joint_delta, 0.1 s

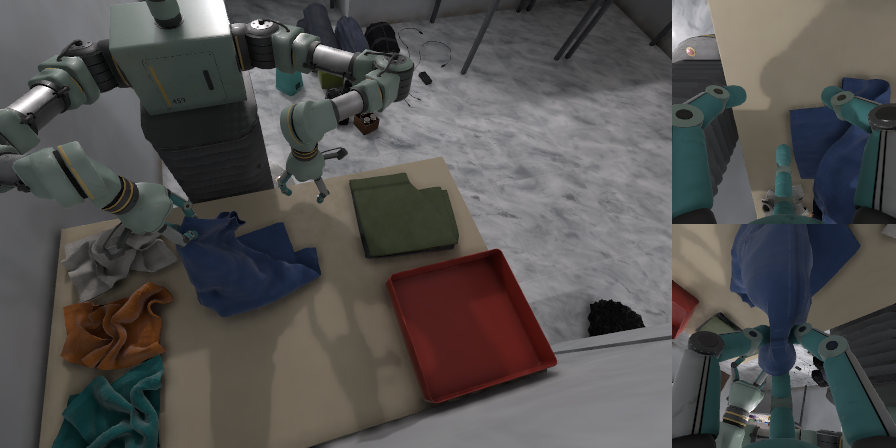R joints 107 23 -81 80 -101 108 10, 531 -31 273, -2 36 -93, -96 -27 -8, 7, tips 0 -20 143, 10 -1 147, -5 -2 147. L joints 101 52 -87 119 -119 119 58, 420 240 150, 0 0 -100, 86 50 1, 81, tips 0 48 147, 42 -24 147, -42 -25 147. Torso joints 257. Base. Camera 886 153 897, -41 16 -90, 27 96 5

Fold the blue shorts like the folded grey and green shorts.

R514495515453515511525519t500518491i465486471m534485469 L500500500500500500500499t500500500i500500500
